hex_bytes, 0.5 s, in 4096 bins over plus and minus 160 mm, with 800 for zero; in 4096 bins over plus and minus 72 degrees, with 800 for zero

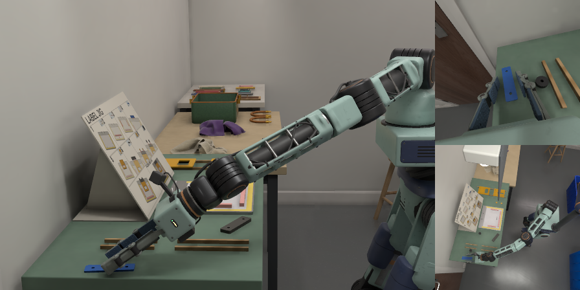R -217 490 1113, -82 57 -3, -4 0 100, 46. Base. Camera 514, 0 23 97, 100 2 0

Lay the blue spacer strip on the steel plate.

7F580080A7FC7FF801F4B800800800
